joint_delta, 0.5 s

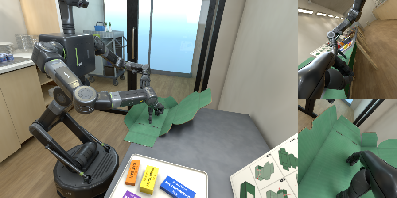R joints 62 24 -69 70 86 -57 -42, 542 -45 16, 1 2 -100, 25 97 2, 84, tips 12 -4 124, 23 96 126, 6 94 125, -10 41 65, -22 39 59. L joints 19 54 -25 99 119 -61 -76, 401 199 70, 9 -50 -86, -15 85 -50, 0, tips 15 -42 124, 24 -50 125, 6 -49 125, -10 -42 60, -22 -40 55. Torso joints 299. Base. Camera 685 -903 557, -18 88 -43, 97 23 5

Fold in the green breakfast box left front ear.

R493500499497502503496498t504503500i500499500m501502500r500500500l500500500 L680371430287465351457501t500498498i499501499m501501500r500500500l500500500 B500500500
